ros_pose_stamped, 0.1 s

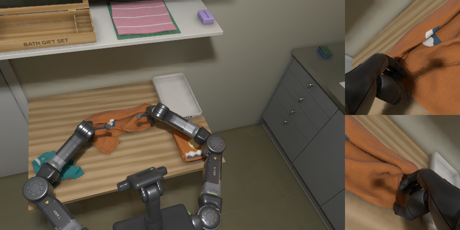R 731 -158 29, 0 0 -100, 100 0 0, 33, tips 15 22 124, 21 71 125, 4 71 125, -13 71 122, -27 74 109. L 706 166 28, 0 0 -100, -100 1 0, 34, tips 15 -22 125, 21 -71 125, 4 -72 125, -13 -71 122, -28 -74 110. Base. Camera -172 124 1244, 58 -26 -77, -31 -95 9
right_pose: {position: {x: 0.7305, y: -0.1585, z: 0.0287}, orientation: {x: -0.707, y: -0.707, z: 0.000, w: 0.002}}
right_gripper: {position: 0.0335}
right_thumb: {thumb_x: 0.0153, thumb_y: 0.0224, thumb_z: 0.1241}
right_index: {index_x: 0.0209, index_y: 0.0709, index_z: 0.1253}
right_middle: {middle_x: 0.0038, middle_y: 0.0708, middle_z: 0.1253}
right_ring: {ring_x: -0.0126, ring_y: 0.0715, ring_z: 0.1220}
right_little: {little_x: -0.0274, little_y: 0.0740, little_z: 0.1094}
left_pose: {position: {x: 0.7065, y: 0.1657, z: 0.0275}, orientation: {x: 0.705, y: -0.710, z: 0.000, w: 0.003}}
left_gripper: {position: 0.0340}
left_thumb: {thumb_x: 0.0149, thumb_y: -0.0224, thumb_z: 0.1246}
left_index: {index_x: 0.0207, index_y: -0.0712, index_z: 0.1254}
left_middle: {middle_x: 0.0036, middle_y: -0.0715, middle_z: 0.1253}
left_ring: {ring_x: -0.0126, ring_y: -0.0713, ring_z: 0.1218}
left_little: {little_x: -0.0280, little_y: -0.0742, little_z: 0.1095}
base: {forward: 0.0000, left: 0.0000, turn_left: 0.000}

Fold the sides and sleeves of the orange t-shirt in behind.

right_pose: {position: {x: 0.7302, y: -0.1588, z: 0.0254}, orientation: {x: -0.707, y: -0.707, z: 0.000, w: 0.002}}
right_gripper: {position: 0.0329}
right_thumb: {thumb_x: 0.0155, thumb_y: 0.0223, thumb_z: 0.1240}
right_index: {index_x: 0.0210, index_y: 0.0709, index_z: 0.1253}
right_middle: {middle_x: 0.0037, middle_y: 0.0707, middle_z: 0.1253}
right_ring: {ring_x: -0.0126, ring_y: 0.0714, ring_z: 0.1220}
right_little: {little_x: -0.0272, little_y: 0.0742, little_z: 0.1094}
left_pose: {position: {x: 0.7066, y: 0.1663, z: 0.0252}, orientation: {x: 0.705, y: -0.710, z: 0.000, w: 0.003}}
left_gripper: {position: 0.0337}
left_thumb: {thumb_x: 0.0147, thumb_y: -0.0219, thumb_z: 0.1246}
left_index: {index_x: 0.0208, index_y: -0.0711, index_z: 0.1254}
left_ring: {ring_x: -0.0126, ring_y: -0.0712, ring_z: 0.1218}
left_little: {little_x: -0.0280, little_y: -0.0740, little_z: 0.1095}
base: {forward: 0.0000, left: -0.0002, turn_left: 0.000}
